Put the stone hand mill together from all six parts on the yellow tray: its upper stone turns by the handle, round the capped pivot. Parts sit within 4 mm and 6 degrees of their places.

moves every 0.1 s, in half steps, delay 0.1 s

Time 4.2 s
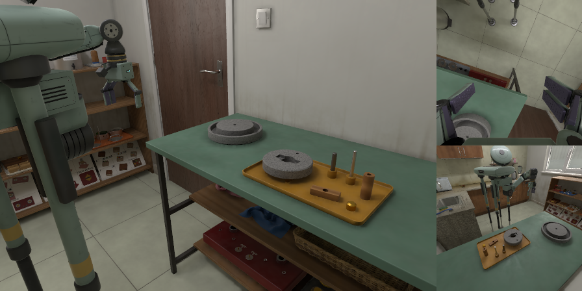C523 R416563494500600500411500546120e334525464

hold
Re500514511
Re502532527
Re505544535
Re504536527
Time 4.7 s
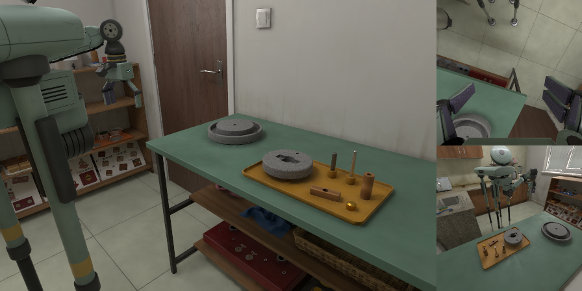C523 R416563494500600500411500546120e334529467

hold
hold
hold
B503498500
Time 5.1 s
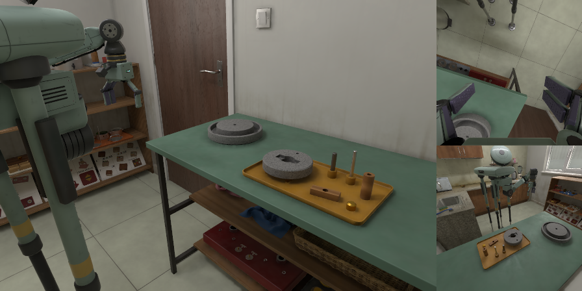C523 R416563494500600500411500546120e334533470

B512494499
B525488499
B536483498
B545478497
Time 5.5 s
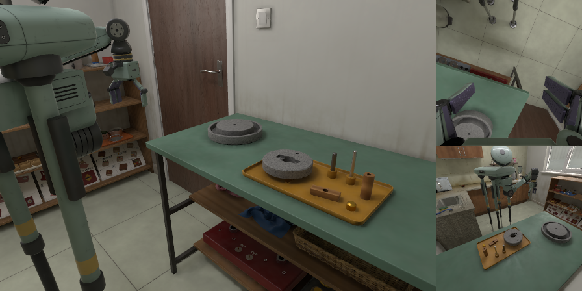C523 R422563498500600500411500546120e339533473

B552475497
B555473497
B556473497
B553474497
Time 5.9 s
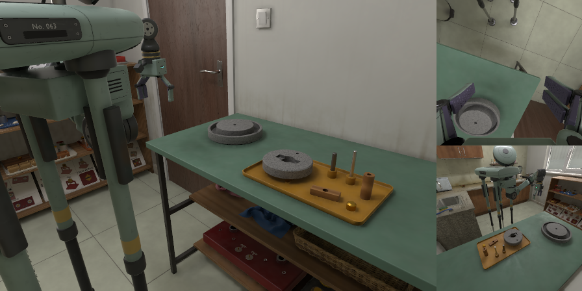C523 R444564513500600500412500547120e359533488

B549477497
B540481498
B531485498
B520490499
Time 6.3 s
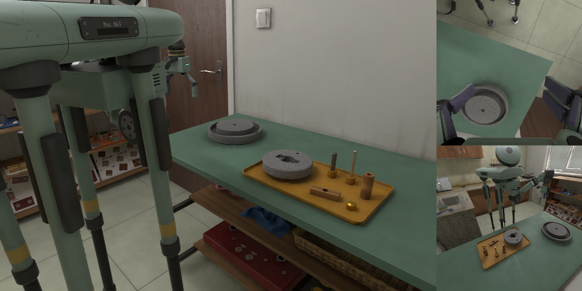C523 R463564526500600500412500547120e379533502

hold
hold
hold
hold
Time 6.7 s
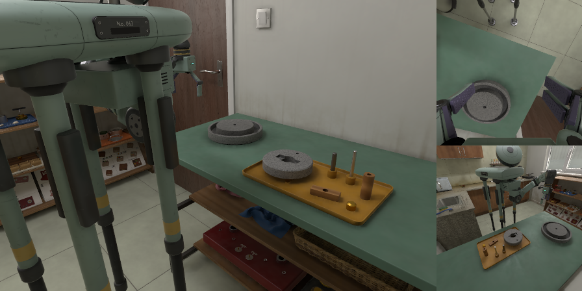C523 R465563528500600500412500547120e384533506

hold
hold
hold
R522498480500488500496
R546498459500476500491
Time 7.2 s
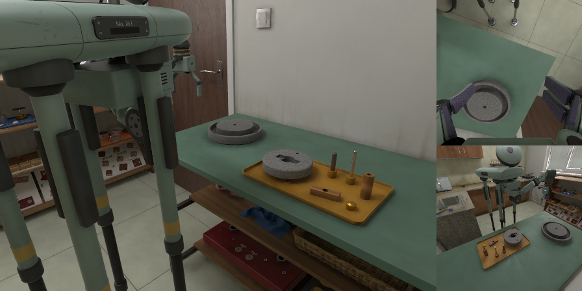C523 R466563527500600500411500546120e385532506

R563508441500468500500e534446503
R573522432500466500493e543454514
R580530427500466500500e555474538
R581532426499466499493e571500562
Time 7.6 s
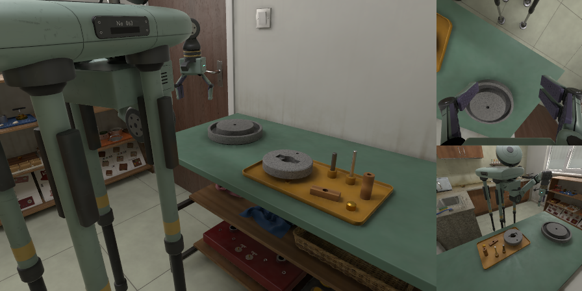C523 R480566514499600501403499524106e394522510

R581532426499466499500e585512573
R581534426499466499493e600518576
R581532426499466499500e611520570
R580530427499468499494e622522561
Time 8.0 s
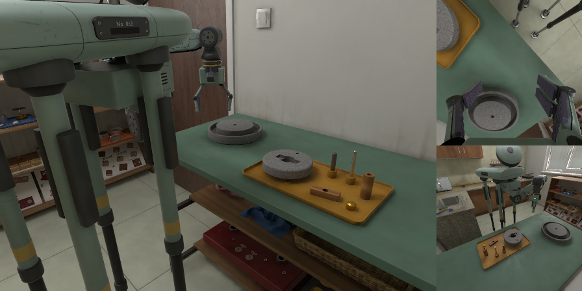C523 R498573499499600500400499499096e416524525

R580532427499468499500e632526554
R580532427500466497493e635524540
R581532426500466497500e639520524
R583532424499466499493e637514509
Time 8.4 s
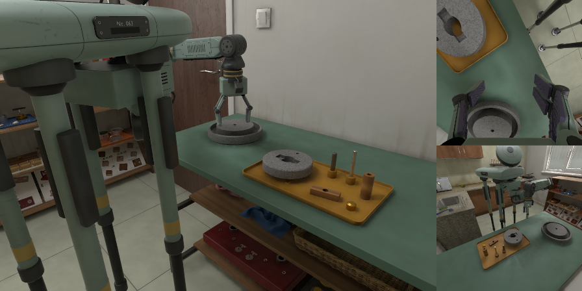C523 R513579485499600500403499477089e437527533

R581532426499466499500e636520499
R580532427500466497494e626514486
R580532427500466497500e623520478
R577536430499466499495e614518469
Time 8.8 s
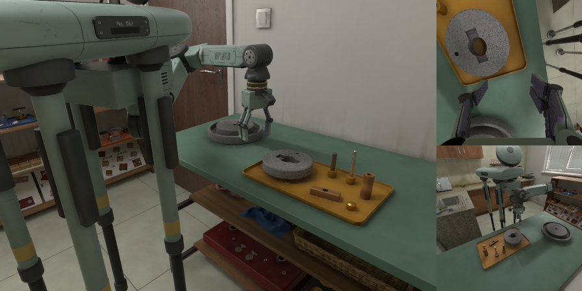C523 R531586469499600500412499453079e467530533

R562540443499470499500e585506468
R546540459500476497500e559504474
R525534477500484497500
R510528490499490499500
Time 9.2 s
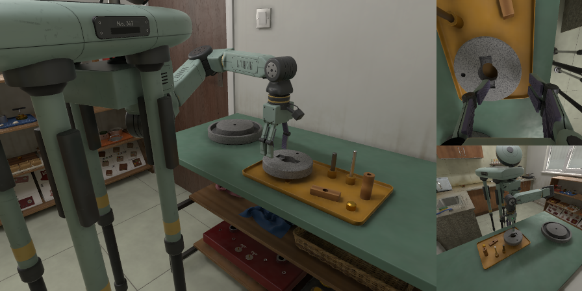C523 R544594457499600500424500435074e487532526

R503518497
R501510499
R501506501
hold
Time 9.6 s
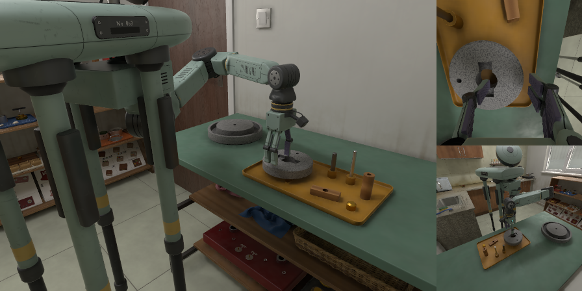C523 R546598456500600500427500432074e489534526

hold
hold
R497516500
R494534500
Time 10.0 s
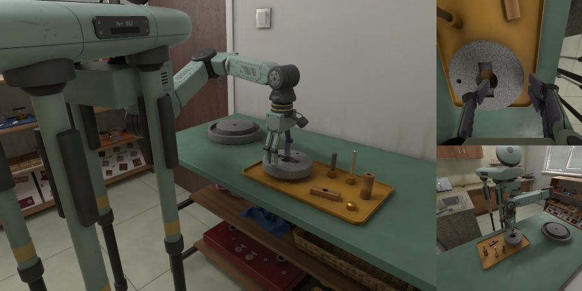C523 R546599456500600500427500432074e489534526

R496546499
R499546499
R500536500
R500524500
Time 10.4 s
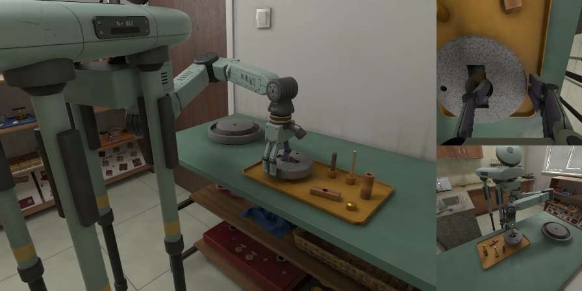C523 R545608456500600500427500432074e490537527

R500512500
hold
R500500500
R500500500500500500473
hold
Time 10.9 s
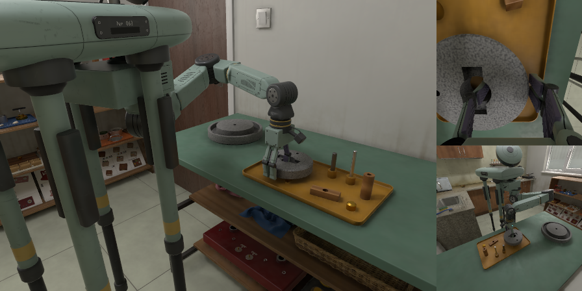C523 R545611456500600500427500432074e490539527

hold
hold
hold
hold
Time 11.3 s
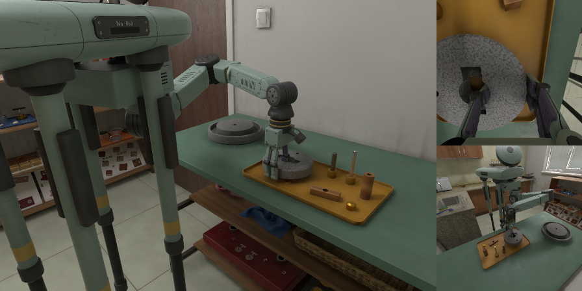C523 R545611455499600499427499432057e490539527

hold
hold
hold
hold
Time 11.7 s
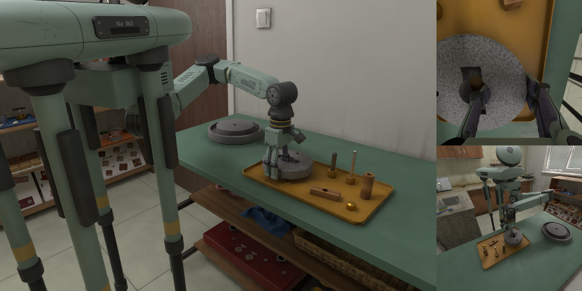C523 R545611455499600499427499432057e490539527

R500476506501494499500
R499454513501486499500
R497444528503476497500
R492438545504468496500
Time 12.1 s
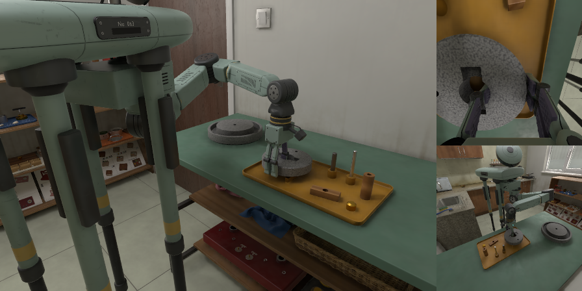C523 R545607457498600498431497428056e489538527

R488450564504464496500
R485466575504464496500
R482480578506466497500e439520527
R484482582506464497500e439528527
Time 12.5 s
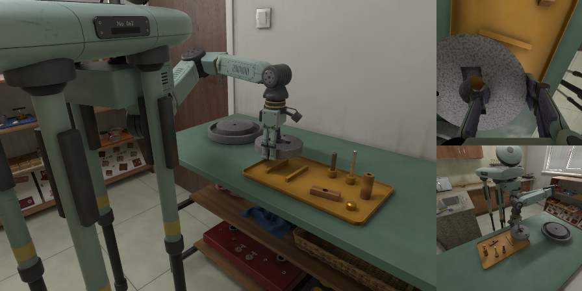C523 R542599469499600497451497413056e476534531

R482484584504464499500
R482484586507464499500
R481484582507466499500
R481484582507466499500
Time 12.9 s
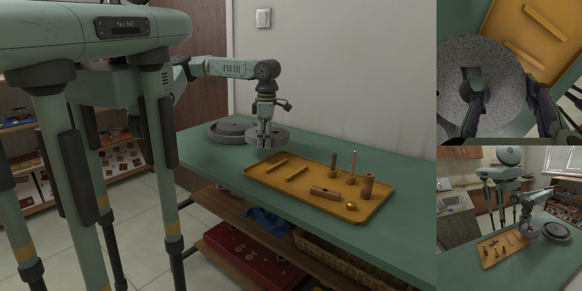C523 R538598488499600497477497403056e462538536

R481482585507464499500
R481482585506464500500
R482482584506466500500
R484484582507466501500
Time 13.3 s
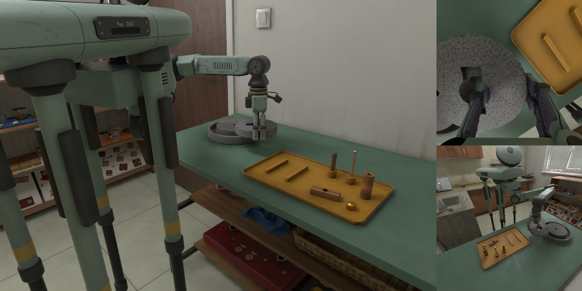C523 R534596506500600497504497400056e449538537

R482484584507464501500
R481482585507464501500
R479482584507464501500
R482484581507466501500
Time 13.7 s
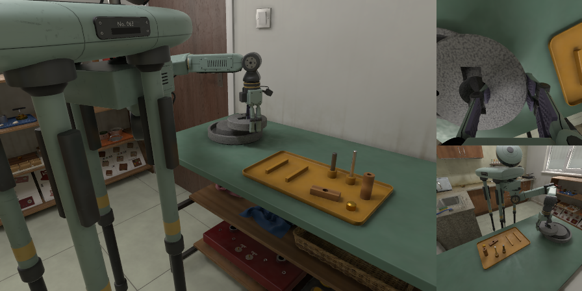C523 R530595524500600497531497405056e440538537

R484486579507466501500
R484490574507466501500
R485498564506466503500
R488504550506470503500
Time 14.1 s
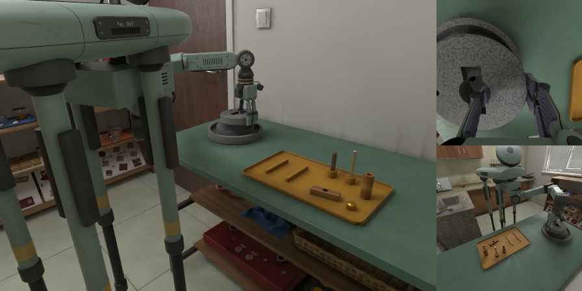C523 R526595543501600497558497418056e435538536

R493508527506480503500
R496508510506490503500
R499504501
R500498500
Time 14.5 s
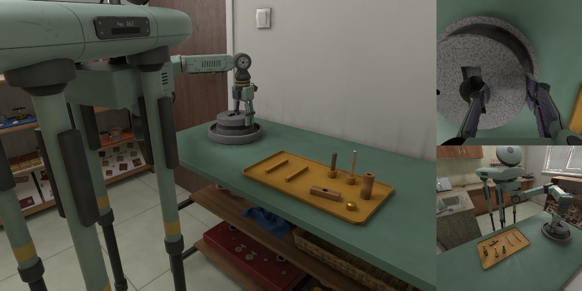C523 R524598549502600498568497427057e434539536

R500494497504500504500
R500490497506500506500
R499488499507500507500
hold
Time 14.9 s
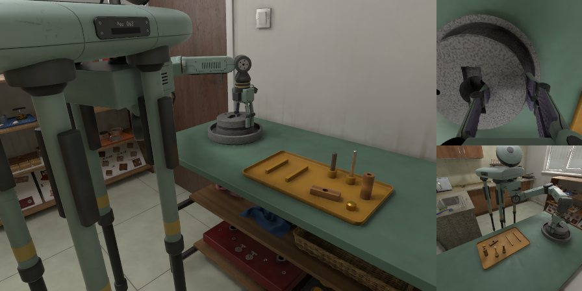C523 R525600549501600498568498427057e434539536

R499490499
R499496499
R499502499506500506500
R499504499
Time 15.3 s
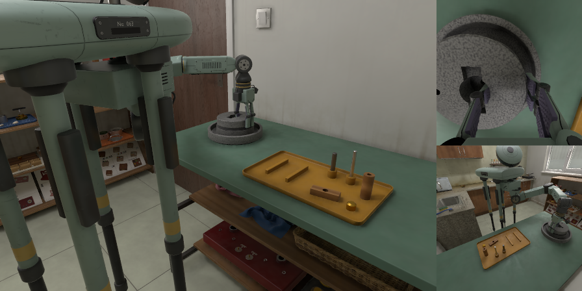C523 R524600549500600499568499427057e435539536

R499502499
R497500500
R497502500
hold
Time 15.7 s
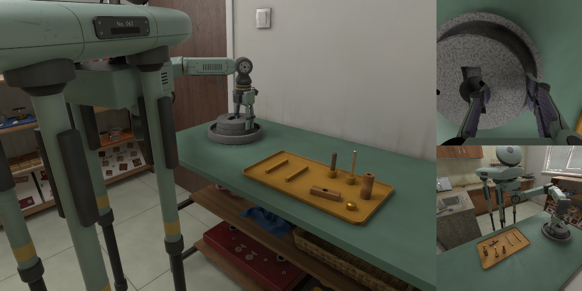C523 R525602549500600500568500427057e435539537

hold
R500490500
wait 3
R499488499
hold
hold
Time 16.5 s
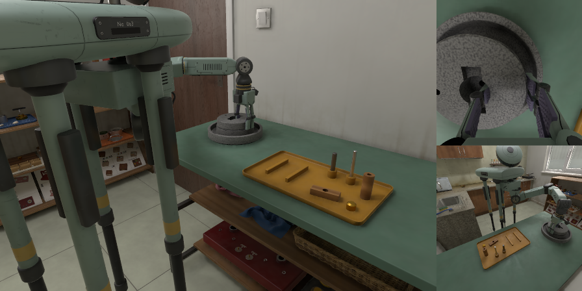C523 R524602549500600500568500427057e435539537

hold
R500498500500500500513
hold
hold
hold
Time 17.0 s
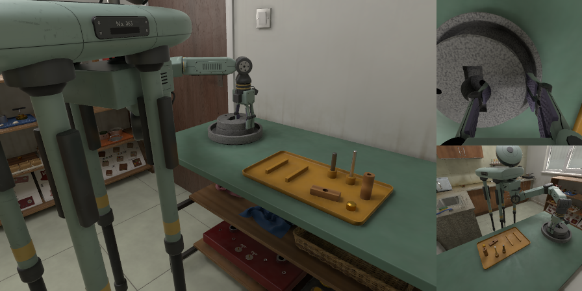C523 R525601549500600500568500427064e435539537

hold
hold
R499496499
R499478499
R500460497
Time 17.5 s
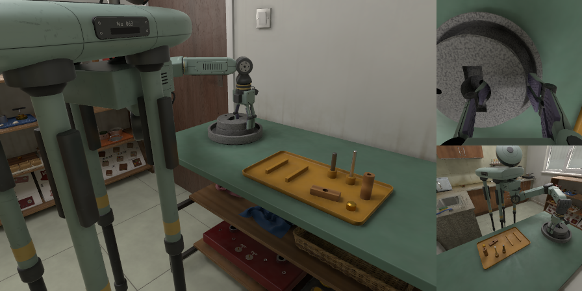C523 R524601549500600500568500427070e435539537

R510450484500500500497
R522450466500500500494
R539462440
R553478420500500500494
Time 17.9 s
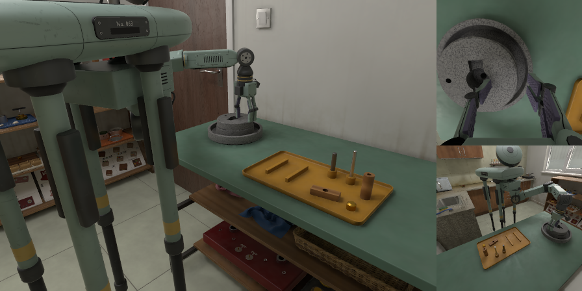C523 R527592545500600500568500427066e437534535

R559488412e559504505
R557492413500500500496e564522509
R557496413
R559496412499500499496
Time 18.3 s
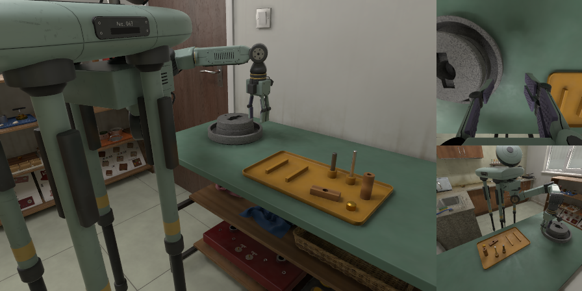C523 R539588527500600500568500427057e449534536

R559494412
R559494412500500500496
R559496412
R557494413499500499496e579504480
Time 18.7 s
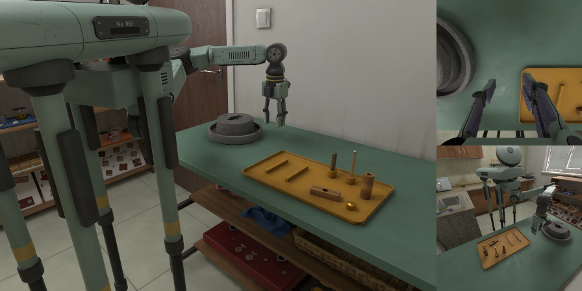C523 R552587508500600500568500427049e466531533

R557494410499500499500e582510477
R559496412500500500496
R560494410
R559494412499500499496
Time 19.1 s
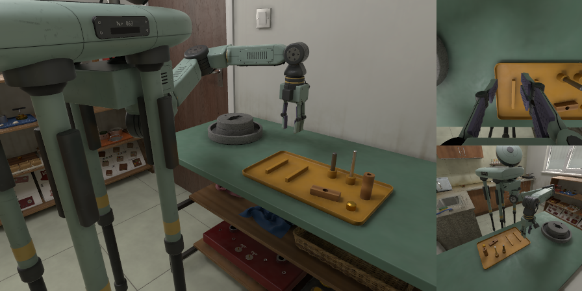C523 R564586489499600500568501427042e484531527

R557494413
R557496413499500499496
R557496410
R553498418501500499497
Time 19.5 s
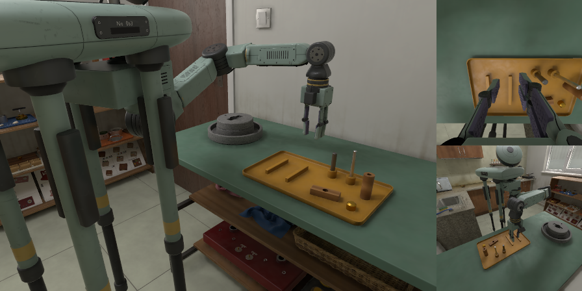C523 R577585470499600500568500427035e501530516

R543504433
R531510452
R518516476
R507518490
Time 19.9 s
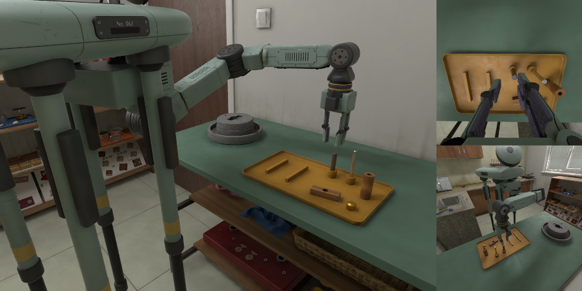C523 R587586455499600501568501427032e513531505

R501514499499500499500
R500510500
hold
hold
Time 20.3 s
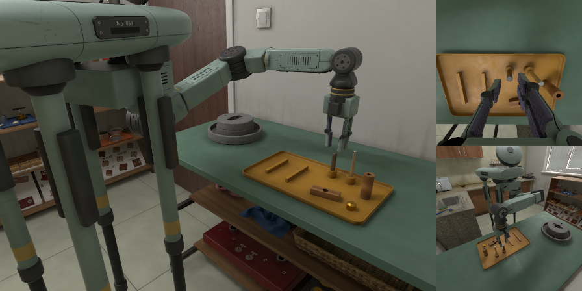C523 R588589454500600500568500427032e514532505

hold
R501520501
R503540503
R503542503
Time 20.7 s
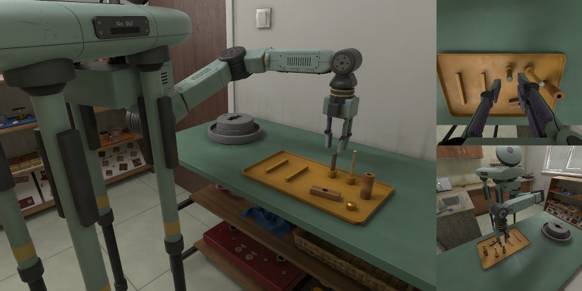C523 R588590454500600500568500427032e514533505

R501530501
R500516500
hold
hold
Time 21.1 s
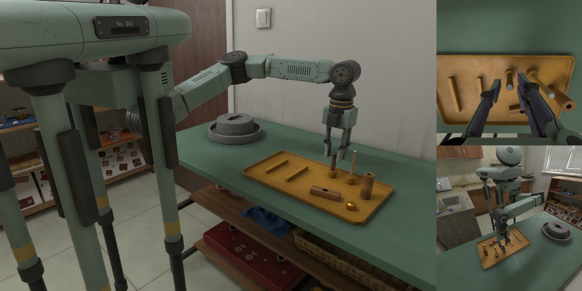C523 R589597454500600500568500427032e515536506

R499500499500500500468
hold
hold
hold
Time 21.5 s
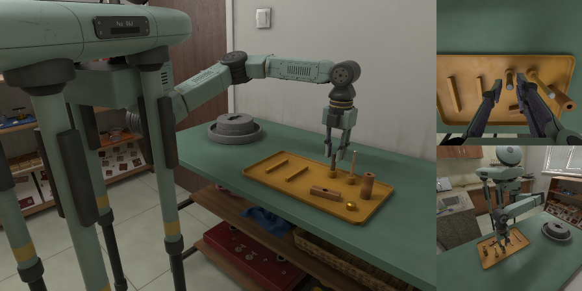C523 R588597454500600500568500427024e515536506

hold
hold
hold
hold
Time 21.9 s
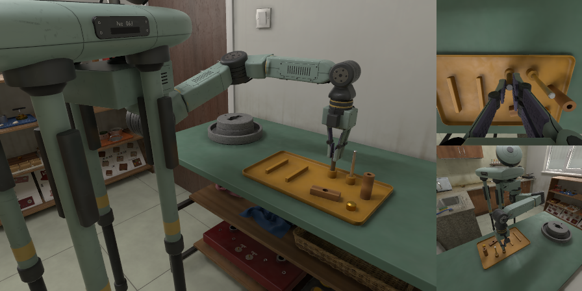C523 R588597454500600500568500427012e515536506

hold
hold
hold
hold
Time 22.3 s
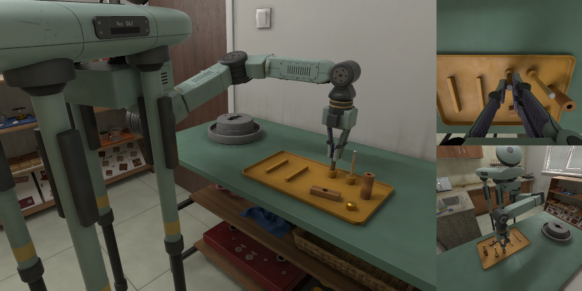C523 R588597454500600500568500427011e515536506

R500470500
R497444506
R483442526
R468454550
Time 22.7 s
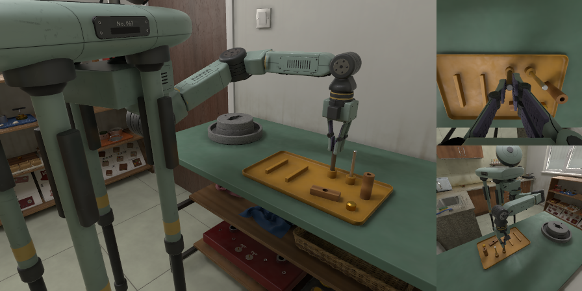C523 R588590455500600500568500427011e514533505

R453470571
R443480584
R439484588e424498560
R436484591
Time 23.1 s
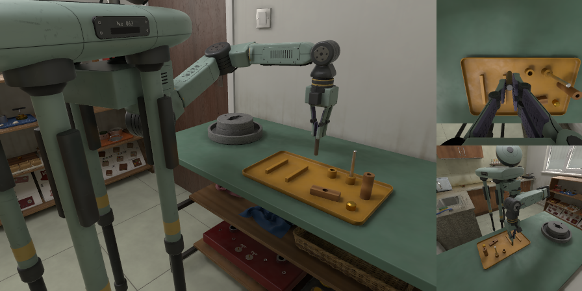C523 R577584471501600500568500427011e501529515

R436486594
R437486592
R437486592
R437486592
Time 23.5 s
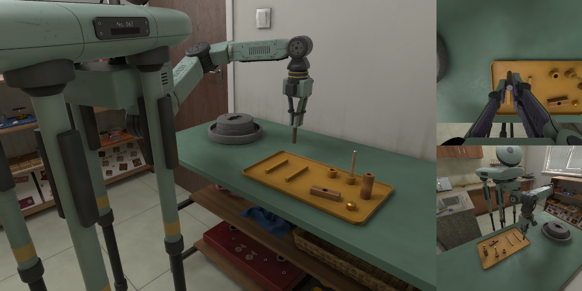C523 R561580493500600500568500427011e479529528

R439486591
R437486592
R436486591
R436486591
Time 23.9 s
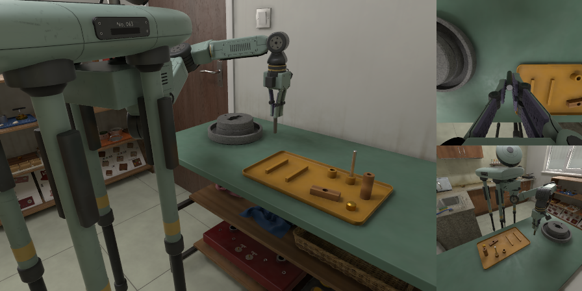C523 R549578510500600500568500427011e465529533

R439486591e429512512
R439486591e434516510
R439488591
R437486592
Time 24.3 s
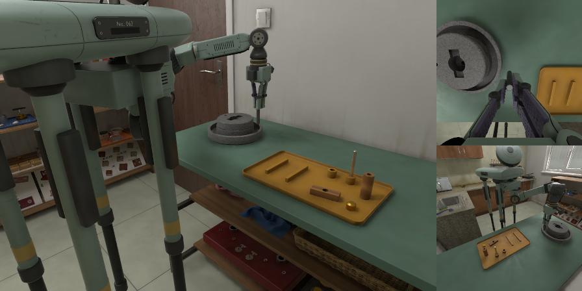C523 R535575530500600500568500427011e449532535

R437486590
R437488590
R440498587
R448510578
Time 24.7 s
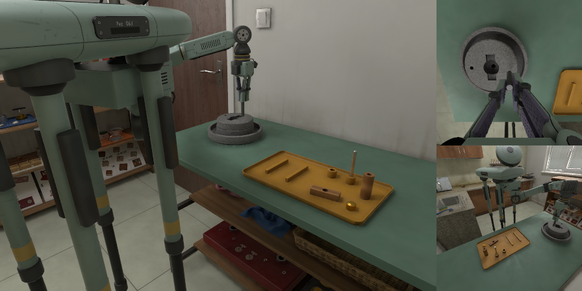C523 R520572551500600499568500427011e434534535

R465530553
R485544521
R497542506
R500530500
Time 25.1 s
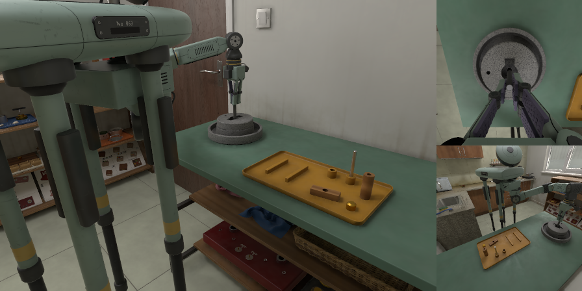C523 R515580558500600500568500427011e430539536

R500516500
R500510500
hold
hold
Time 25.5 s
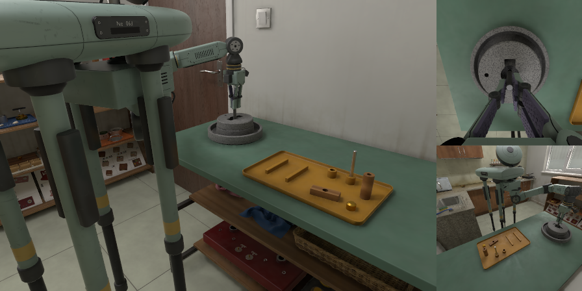C523 R515583558500600500568500427011e430540536

hold
R500502497
R500506497
R499510499
R500510500
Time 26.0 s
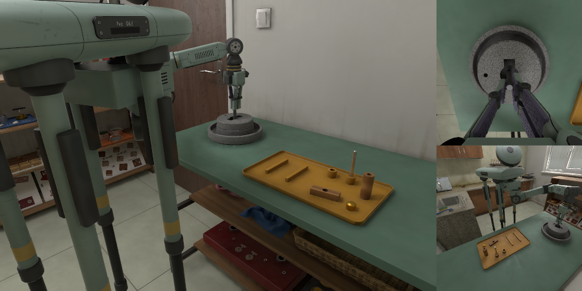C523 R515584558500600500568500427011e430540536

R500510500
R500510500
R500510500
R500508500
